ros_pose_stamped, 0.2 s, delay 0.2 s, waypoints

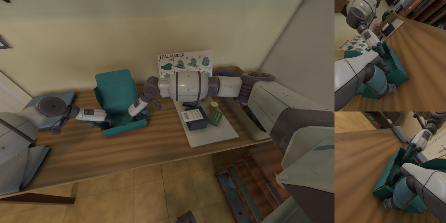R 678 -64 26, 16 -12 -98, 12 99 -10, 31, tips 21 24 153, 21 96 154, 9 56 79. L 700 138 45, 17 -7 -98, 10 99 -5, 11, tips 21 -36 152, 24 -78 153, 9 -56 87. Base. Camera 213 -33 591, 60 -27 -75, -42 -91 0
right_pose: {position: {x: 0.6784, y: -0.0643, z: 0.0264}, orientation: {x: 0.058, y: 0.993, z: -0.054, w: 0.085}}
right_gripper: {position: 0.0310}
right_thumb: {thumb_x: 0.0214, thumb_y: 0.0244, thumb_z: 0.1530}
right_index: {index_x: 0.0213, index_y: 0.0956, index_z: 0.1536}
right_middle: {middle_x: 0.0090, middle_y: 0.0560, middle_z: 0.0787}
left_pose: {position: {x: 0.6998, y: 0.1379, z: 0.0448}, orientation: {x: 0.046, y: 0.995, z: -0.032, w: 0.087}}
left_gripper: {position: 0.0109}
left_thumb: {thumb_x: 0.0212, thumb_y: -0.0361, thumb_z: 0.1523}
left_index: {index_x: 0.0235, index_y: -0.0784, index_z: 0.1532}
left_middle: {middle_x: 0.0086, middle_y: -0.0564, middle_z: 0.0870}
base: {forward: 0.0000, left: 0.0000, turn_left: 0.000}

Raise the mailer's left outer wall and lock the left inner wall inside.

right_pose: {position: {x: 0.6774, y: -0.0693, z: 0.0071}, orientation: {x: 0.052, y: 0.993, z: -0.072, w: 0.079}}
right_gripper: {position: 0.0153}
right_thumb: {thumb_x: 0.0224, thumb_y: 0.0367, thumb_z: 0.1512}
right_index: {index_x: 0.0234, index_y: 0.0825, index_z: 0.1527}
right_middle: {middle_x: 0.0090, middle_y: 0.0560, middle_z: 0.0786}
left_pose: {position: {x: 0.7024, y: 0.1459, z: 0.0398}, orientation: {x: 0.046, y: 0.995, z: -0.037, w: 0.083}}
left_gripper: {position: 0.0000}
left_thumb: {thumb_x: 0.0253, thumb_y: -0.0651, thumb_z: 0.1423}
left_index: {index_x: 0.0275, index_y: -0.0564, index_z: 0.1452}
left_middle: {middle_x: 0.0086, middle_y: -0.0564, middle_z: 0.0840}
base: {forward: 0.0000, left: -0.0001, turn_left: -0.001}
